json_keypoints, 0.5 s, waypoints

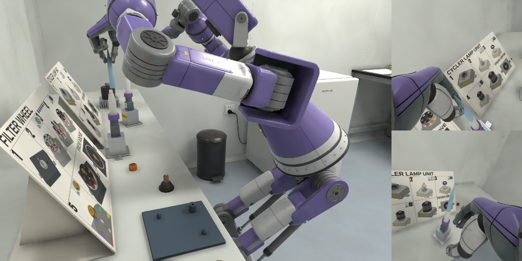R 387 -317 287, 19 26 -95, 82 -58 0, 44, tips 15 17 125, 24 76 125, 6 76 125, -10 40 66. L 527 -39 320, -3 -19 -98, -98 18 0, 2, tips 15 -34 124, 17 -55 126, 7 -45 63, -10 -43 56. Base. Camera 335 871 423, -8 -93 -36, -100 9 0
{"right": {"points": [364.5, -348.8, 400.1, 361.1, -298.9, 286.4, 413.2, -335.9, 286.6], "thumb": [14.8, 17.2, 124.5], "index": [23.5, 76.4, 125.0], "middle": [6.4, 75.9, 125.2], "ring": [-10.1, 40.3, 65.9]}, "left": {"points": [530.3, -16.8, 437.8, 516.2, -37.1, 319.9, 537.4, -40.9, 320.0], "thumb": [15.2, -33.6, 123.9], "index": [16.5, -55.5, 125.5], "middle": [6.5, -44.7, 62.8], "ring": [-10.1, -42.8, 56.3]}, "base": [0.0, 0.0, 0.000]}

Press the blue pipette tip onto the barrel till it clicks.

{"right": {"points": [364.5, -348.7, 400.2, 361.0, -298.7, 286.5, 413.4, -335.9, 286.7], "thumb": [14.3, 16.8, 124.5], "index": [23.5, 76.6, 125.1], "middle": [6.3, 76.4, 125.1], "ring": [-10.2, 40.6, 65.7]}, "left": {"points": [528.8, -13.4, 435.4, 520.8, -33.4, 316.9, 540.5, -36.9, 317.9], "thumb": [16.2, -39.6, 122.6], "index": [17.2, -49.1, 123.5], "middle": [6.5, -44.7, 63.9], "ring": [-10.1, -42.3, 56.4]}, "base": [-0.1, -0.1, 0.000]}
